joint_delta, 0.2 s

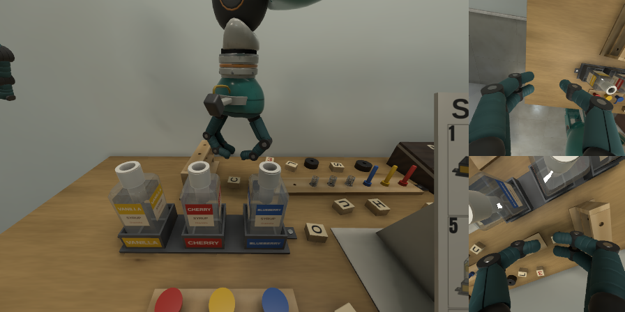R joints 103 33 -92 86 97 -72 7, 474 -4 126, 0 1 -100, 41 91 1, 17, tips 0 -18 130, 12 16 130, -12 16 131. L joints 98 90 -82 105 -75 86 -50, 440 367 259, 0 0 -100, 8 -100 0, 40, tips 0 29 145, 12 -28 147, -12 -28 146. Torso joints 471. Base. Head 0 30. Camera 198 0 287, 87 0 -50, 0 -100 0

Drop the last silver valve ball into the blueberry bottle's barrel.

R464540487489484521540499t500500500i500500500m500500500 L499499499499500500500501t500500500i500500500m500499500 E499500
